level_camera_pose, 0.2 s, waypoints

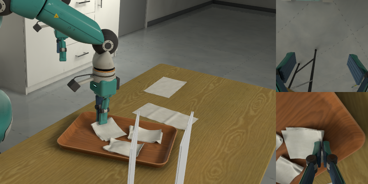R -69 516 1016, 0 100 0, -57 0 82, 3. L -271 480 1462, 0 100 0, -28 0 96, 96. Camera 1280, 3 38 92, 100 -7 0
R483629504500600500443500582003 L432620616500600500472500596096

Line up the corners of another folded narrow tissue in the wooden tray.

R483623503500600500443500582005
